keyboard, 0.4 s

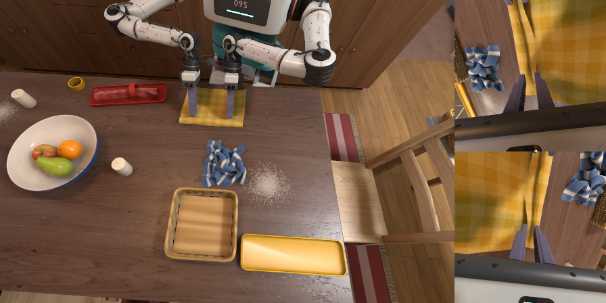R -129 720 521, -3 84 -54, -5 -54 -84, 15. L 22 719 513, -3 84 -54, 5 54 84, 20. Base. Camera 754, 2 90 43, 100 -2 0

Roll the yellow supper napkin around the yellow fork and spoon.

R> f1 w9 i5 z5 L> f1 w9 i5 x1
